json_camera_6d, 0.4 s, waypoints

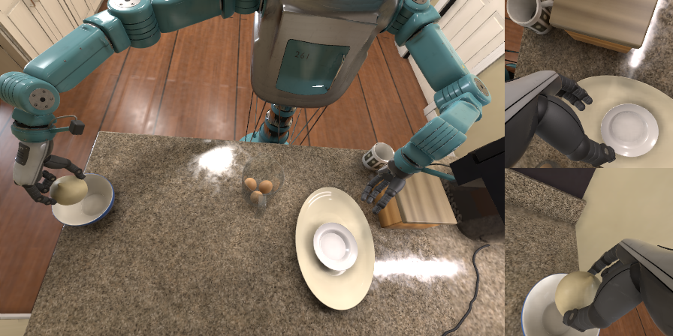R -448 48 539, 5 53 85, -50 75 -44, 41, tips 16 8 124, 14 84 126, 6 45 63. L 323 95 607, -45 85 27, -24 18 -95, 71, tips 15 -4 124, 21 -89 125, 4 -90 125. Camera 708, 13 -44 -89
{"right": {"position": [-0.448, 0.048, 0.539], "rotation": [0.866, 0.397, -0.304, -0.497, 0.750, -0.437], "gripper": 0.041, "thumb": [0.016, 0.008, 0.124], "index": [0.014, 0.084, 0.126], "middle": [0.006, 0.045, 0.063]}, "left": {"position": [0.323, 0.095, 0.607], "rotation": [0.858, 0.498, -0.124, -0.240, 0.176, -0.955], "gripper": 0.071, "thumb": [0.015, -0.004, 0.124], "index": [0.021, -0.089, 0.125], "middle": [0.004, -0.090, 0.125]}}

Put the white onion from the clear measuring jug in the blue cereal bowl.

{"right": {"position": [-0.456, 0.073, 0.591], "rotation": [0.866, 0.398, -0.303, -0.497, 0.750, -0.436], "gripper": 0.026, "thumb": [0.018, 0.030, 0.122], "index": [0.016, 0.063, 0.123], "middle": [0.006, 0.045, 0.063]}, "left": {"position": [0.323, 0.095, 0.607], "rotation": [0.858, 0.498, -0.124, -0.240, 0.175, -0.955], "gripper": 0.070, "thumb": [0.015, -0.004, 0.124], "index": [0.021, -0.090, 0.125], "middle": [0.004, -0.089, 0.125]}}
